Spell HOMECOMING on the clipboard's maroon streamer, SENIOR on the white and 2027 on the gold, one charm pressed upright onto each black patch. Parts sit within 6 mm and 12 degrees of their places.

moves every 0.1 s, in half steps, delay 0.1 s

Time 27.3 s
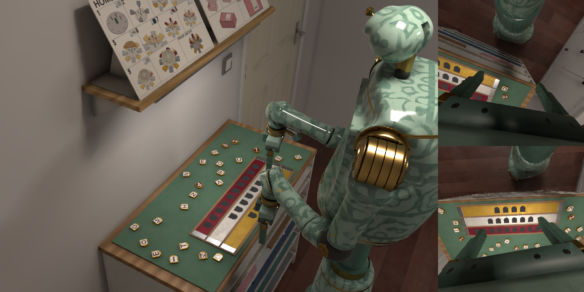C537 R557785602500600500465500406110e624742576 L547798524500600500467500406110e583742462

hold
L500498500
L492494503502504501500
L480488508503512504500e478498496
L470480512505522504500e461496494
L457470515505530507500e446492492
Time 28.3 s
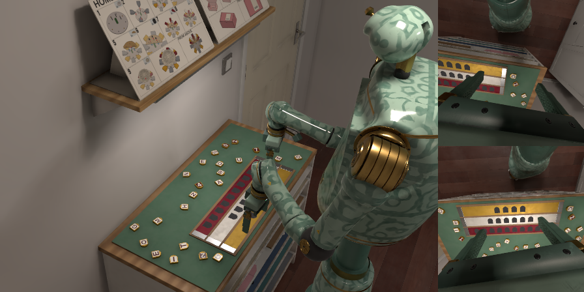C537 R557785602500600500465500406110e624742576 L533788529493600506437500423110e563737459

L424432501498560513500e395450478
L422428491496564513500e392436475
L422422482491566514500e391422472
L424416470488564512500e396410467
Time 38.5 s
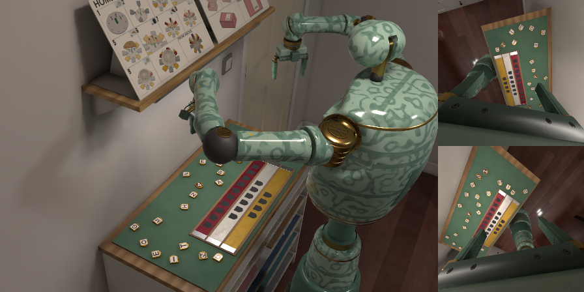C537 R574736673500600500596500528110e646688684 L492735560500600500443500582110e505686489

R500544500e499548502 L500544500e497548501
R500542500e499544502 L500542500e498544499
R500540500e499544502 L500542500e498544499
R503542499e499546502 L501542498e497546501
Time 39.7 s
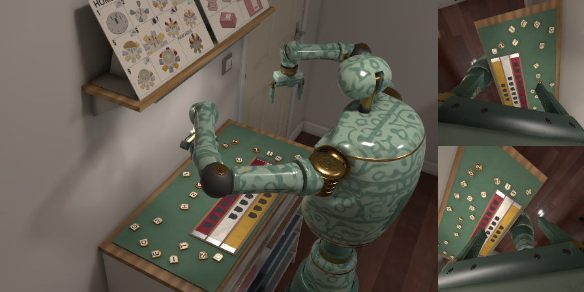C537 R574764673500600500596500528110e645717685 L493764560500600500443500582110e503716489

R500540500e498544504 L500540500e496544500
R501544498e498546504 L500542500e496544500
R503540499e498542504 L501540498e497542501
R502540501e498544504 L503542499e496544500
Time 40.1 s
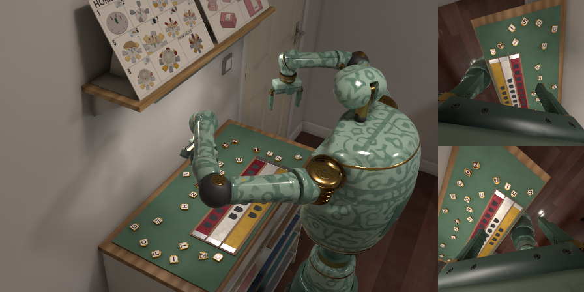C537 R574773673500600500596500528110e645726686 L492773560500600500443500582110e502725489

R500540500e497544505 L503540499e495544502
R500542500e497546505 L500542500e495546502
R500544500e497548505 L500544500e493548501
R501548498e499552506 L500548500e493550501
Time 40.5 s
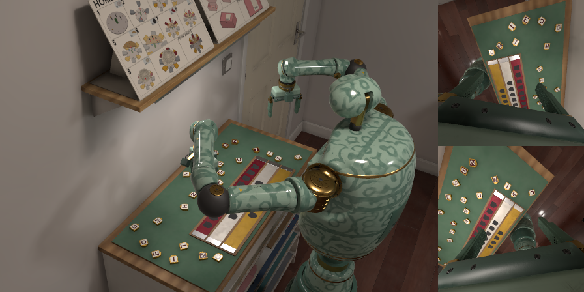C537 R574782674500600500596500528110e645736687 L492782560500600500443500582110e501735489

R501544498e497548505 L500544500e493548501
R502538501e497542505 L501538498e494542499
R502540501e497542505 L501540498e494542499
R501542498e497546507 L503542499e493546501
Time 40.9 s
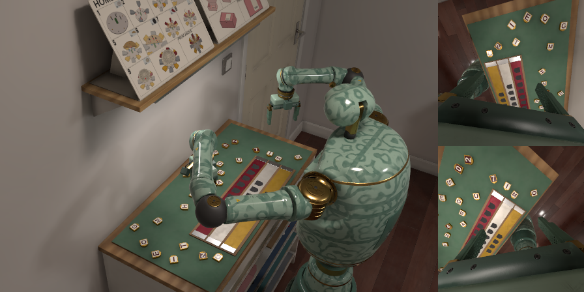C537 R574791674500600500596500528110e644746689 L492791560500600500443500582110e500744488

R501540498e497546507 L500540500e493546501
R500536500e497544507 L500536500e493544501
R500530500e497540507 L503530499e493540501
R501524498e497532505 L503524499e495532502
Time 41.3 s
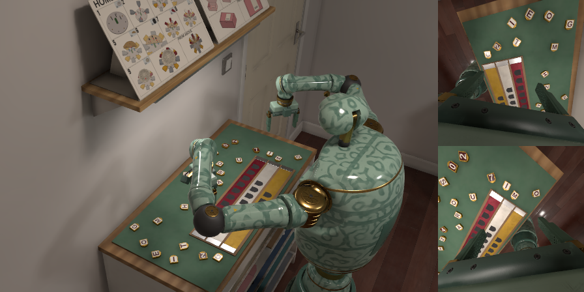C537 R574799673500600500596500528110e644755690 L492799560500600500443500582110e498753488

R503516499e498522504 L501518498e496524503
R503510499e499514502 L501510498
hold
hold
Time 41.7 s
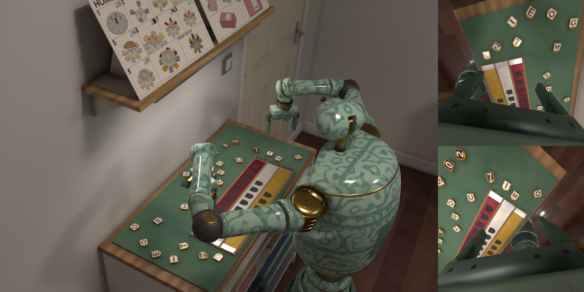C537 R574802673500600500596500528110e644759691 L493802560500600500443500582110e498757488

hold
hold
R500504500 L500504500
R500516500e498518504 L500516500e497520501
R500532500e495536506 L500532500e492536503
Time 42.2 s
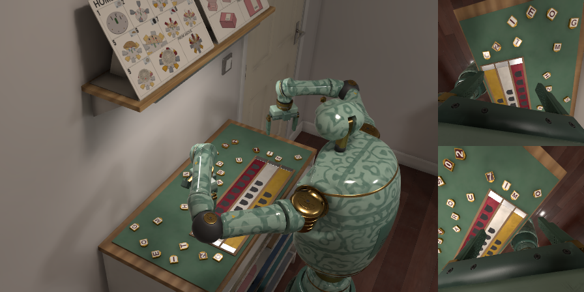C537 R574803673500600500596500528110e643760691 L492803560500600500443500582110e498758488

R500546500e494552508 L499546502e490552502
R497554501498500499500e496556509 L497554501e490554502
R500556500e496556509 L500556500e490554502
R501552498e496554509 L503550499499500497500e490554502
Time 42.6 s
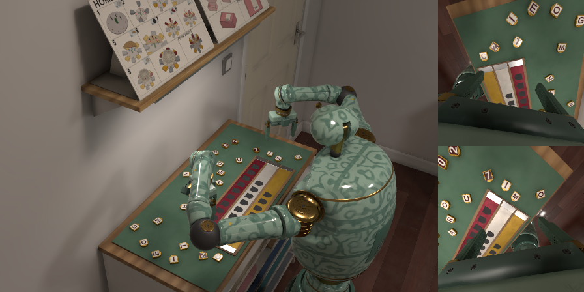C537 R574813674501600499596500528110e643771693 L492813560500600500443500582110e496769489

R500544500e496548509 L500544500e490548502
R500542500e496544509 L500542500500500500500e491546500
R503542499e496546509 L501542498e491548500
R503540499e496548509 L501540498e491548500
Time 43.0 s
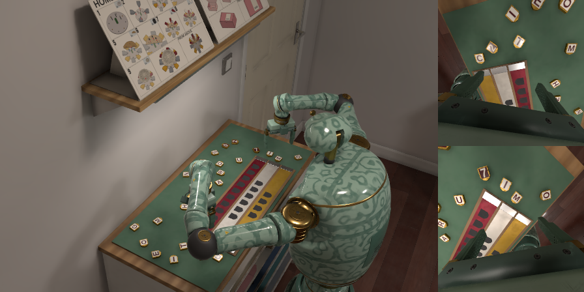C537 R574823674501600499596500528110e642781695 L492823560501600500443501582110e494780489

R501538498e496546509 L503540499e491546500
R501534498e496542509 L503536499e491542500
R503522499502500501500e497534507 L503522499e491536500
Re502518505 L503506499502500501500
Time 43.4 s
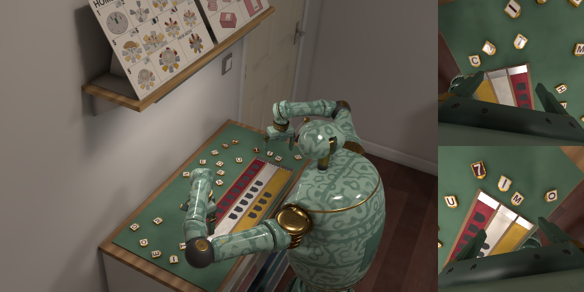C537 R574831673500600499596500528110e641790696 L492831560501600500443501582110e492788489

hold
L501498498
hold
hold
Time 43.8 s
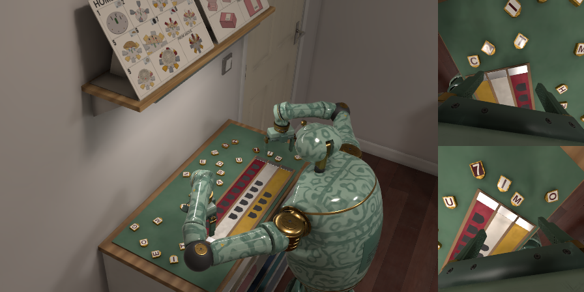C537 R574831673500600500596500528110e641791696 L493831560500600501443499582110e492789489

L489512528498512499460
L475520557498524499460
L465526581498532499460
L460528592499536502468
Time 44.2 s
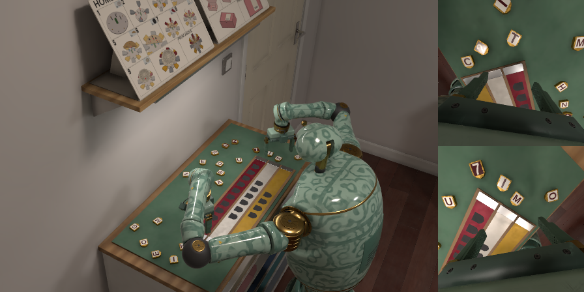C537 R574831673500600500596500528110e641791696 L489834567501600499452501588070e488791499

L458530595501538503500
L458530597502538501500
L458526597502538501500
L457522593502538501500
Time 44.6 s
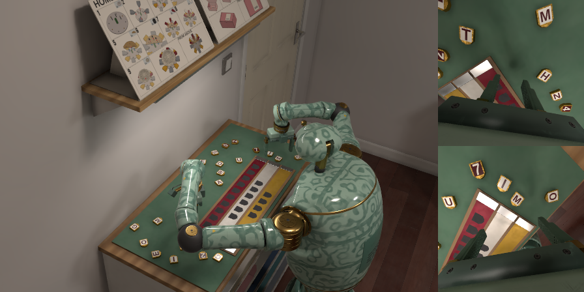C537 R574831673500600500596500528110e641791696 L480840587501600499478501597046e485797519

L463520582501534503500
L472520567501526503500
L484516539504516502500
L493512514504506502500
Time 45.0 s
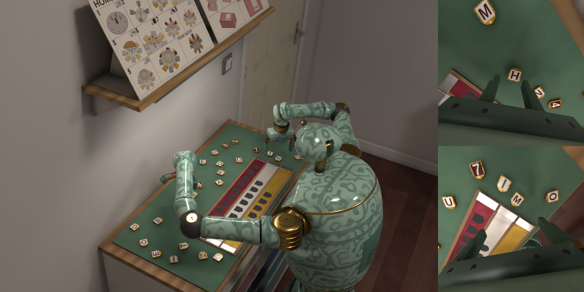C537 R574831673500600500596500528110e641791696 L473844603500600498499502600046e486802534

hold
hold
hold
hold
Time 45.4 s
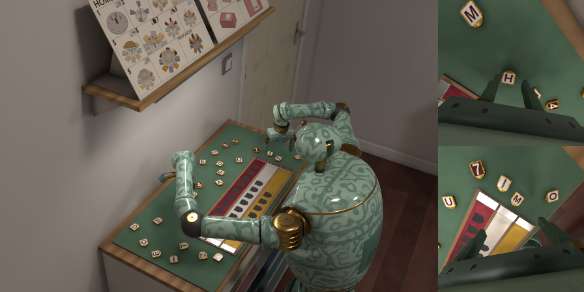C537 R574831673500600500596500528110e641791696 L473845604500600500500500600046e486802534

L501500498
L501504498
L502510496
L502512496
L501510494
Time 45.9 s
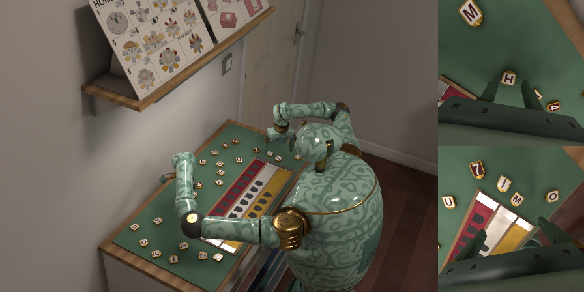C537 R574831673500600500596500528110e641791696 L473847603500600500500500600046e486804533

L500508496
L502510496
L502510496
L502510496
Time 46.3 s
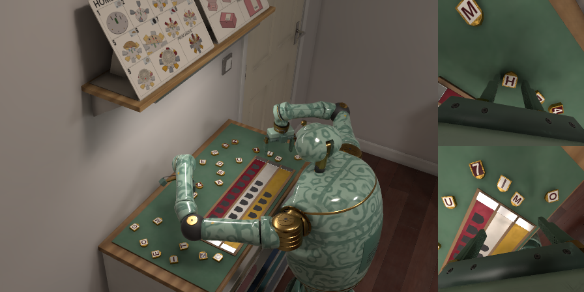C537 R574831673500600500596500528110e641791696 L473849602500600500500500600046e486805532

L502508496
L501506498
L500504500
L500504500
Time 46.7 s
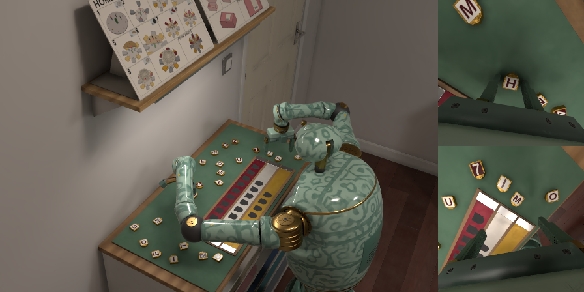C537 R574831673500600500596500528110e641791696 L473851602500600500500500600046e486806532

L501506498
L501508498
L500498500
hold
hold
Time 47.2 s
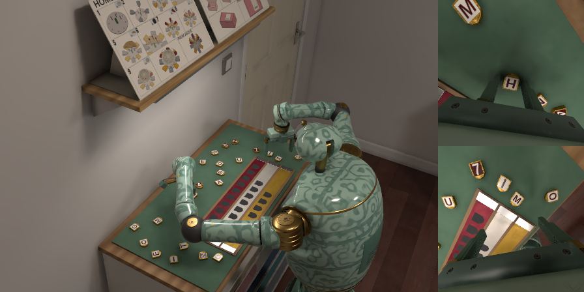C537 R574831673500600500596500528110e641791696 L473851602500600500500500600046e486806532

L503500499
hold
hold
L501496498
